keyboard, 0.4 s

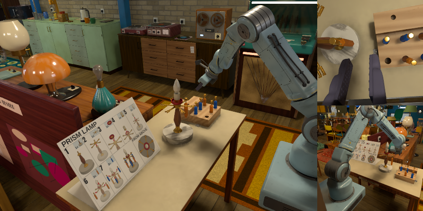R 191 512 1155, -49 82 30, 52 0 85, 27. Camera 760, -3 47 88, 100 6 0

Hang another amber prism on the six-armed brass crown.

> d53 f25 w27 e16
